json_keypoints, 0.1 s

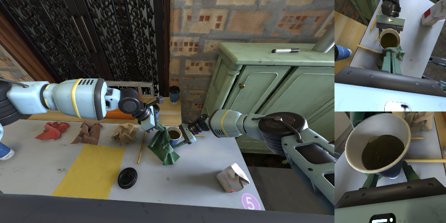R 494 -10 53, -28 80 -53, 94 34 1, 63. L 474 49 204, 11 -49 -87, -98 -22 0, 2. Base. Head 3 45. Camera 161 4 629, 71 4 -71, 5 -100 0
{"right": {"points": [528.1, -106.1, 116.7, 455.5, -24.0, 52.7, 533.2, 3.9, 53.7]}, "left": {"points": [461.0, 107.7, 307.7, 462.7, 46.9, 203.6, 484.5, 51.8, 203.6]}, "base": [0.0, 0.0, 0.000], "head": [0.054, 0.786]}

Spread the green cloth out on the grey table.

{"right": {"points": [528.0, -106.5, 117.5, 456.3, -23.9, 53.7, 532.0, 3.3, 54.7]}, "left": {"points": [460.5, 107.7, 307.7, 461.5, 46.7, 203.6, 485.0, 51.9, 203.6]}, "base": [-0.1, 0.0, 0.000]}
